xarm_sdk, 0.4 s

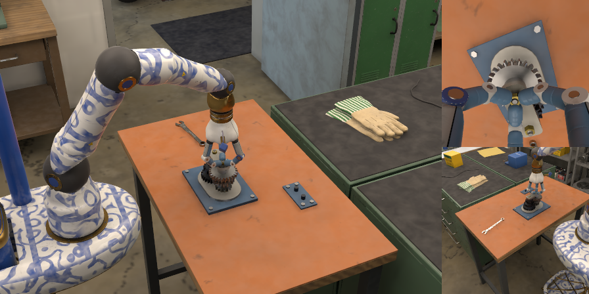R 472 0 105, 0 0 -100, -64 77 0, 9, tips 0 -13 133, 11 6 133, -10 5 132. Base. Camera -28 -1233 1078, 31 76 -57, 92 -39 -2
arm.set_servo_cartesian([471.9, 0.1, 104.5, -179.8, 0.0, -140.0])
arm.set_gripper_position(52)
arm.move_thumb(0.0, -13.3, 132.8)
arm.move_index(11.1, 6.3, 132.6)
arm.move_middle(-9.6, 5.5, 132.4)
base.move(0.0, 0.0, 0.0)

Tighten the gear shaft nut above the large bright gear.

arm.set_servo_cartesian([471.4, 0.3, 105.4, -179.8, 0.0, -192.6])
arm.set_gripper_position(0)
arm.move_thumb(0.0, -6.5, 128.7)
arm.move_index(3.7, 2.2, 127.7)
arm.move_middle(-1.9, 0.7, 126.9)
